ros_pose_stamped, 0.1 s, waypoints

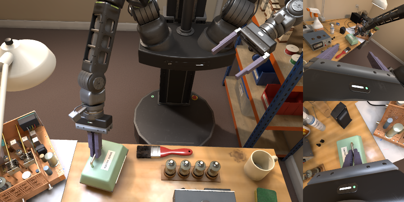R 632 -341 117, 48 -2 -88, -23 -97 -10, 7. L 412 89 350, 42 -78 -46, -83 -53 14, 110. Camera 1008 -142 853, -64 -2 -77, -3 100 1
right_pose: {position: {x: 0.6324, y: -0.3412, z: 0.1165}, orientation: {x: -0.961, y: 0.125, z: -0.245, w: 0.022}}
right_gripper: {position: 0.0074}
left_pose: {position: {x: 0.4118, y: 0.0890, z: 0.3504}, orientation: {x: 0.766, y: -0.379, z: 0.424, w: 0.300}}
left_gripper: {position: 0.1100}

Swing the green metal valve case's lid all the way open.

right_pose: {position: {x: 0.6371, y: -0.3218, z: 0.1347}, orientation: {x: -0.962, y: 0.123, z: -0.244, w: 0.019}}
right_gripper: {position: 0.0052}
left_pose: {position: {x: 0.4120, y: 0.0893, z: 0.3501}, orientation: {x: 0.766, y: -0.379, z: 0.425, w: 0.300}}
